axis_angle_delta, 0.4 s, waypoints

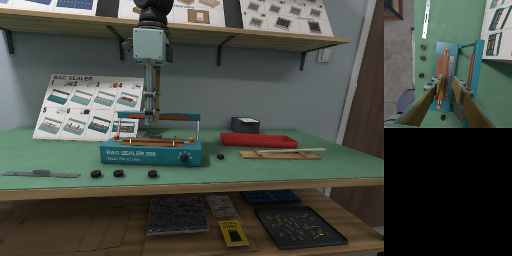R 588 -474 137, 2 0 -100, -13 -99 0, 34. Base. Camera 541 101 237, -14 -96 -23, -99 13 4

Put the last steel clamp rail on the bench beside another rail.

position: -1.0 -0.4 -1.4; rotation: -0.03 1.00 0.08 1.1
base: -0.1 0.0 0.0
